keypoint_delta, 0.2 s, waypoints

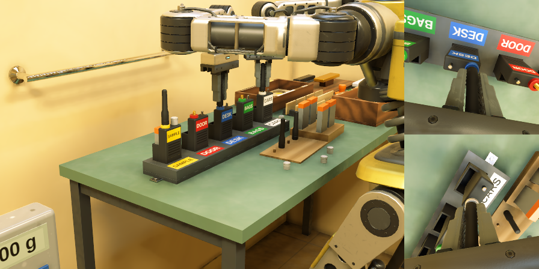R 182 320 1509, 1 100 0, 99 -1 11, 17. L 47 320 1335, 0 100 0, -61 0 -79, 16. Base. Camera 1276, 0 31 95, 100 0 0

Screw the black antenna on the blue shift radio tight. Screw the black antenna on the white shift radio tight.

R500500501518500511482500487 L499500500505500520498500478 B500500500
